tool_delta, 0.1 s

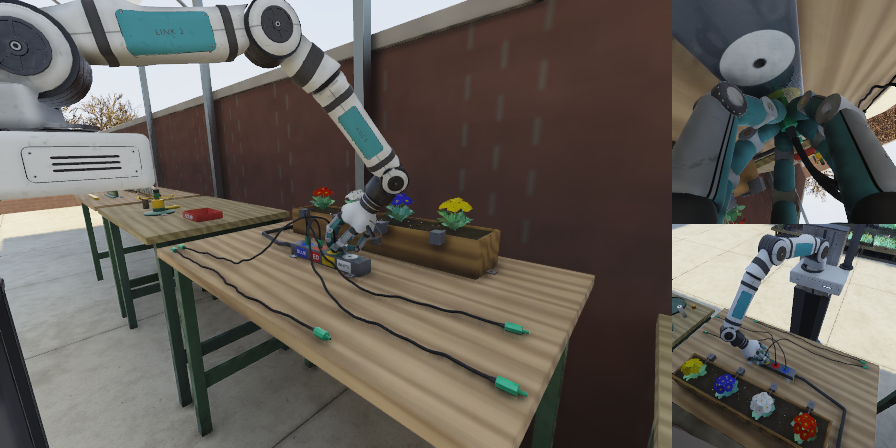R -7 258 851, -58 77 26, -70 -64 32, 12, tips 0 -11 141, 13 0 146, 10 13 147, -9 12 147, -12 0 146. Base. Camera 1119, -1 22 97, 100 3 0

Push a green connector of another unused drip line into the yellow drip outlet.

R501492513499500500488t500507496i474504482m486481485r515481484l524504484 B500500500
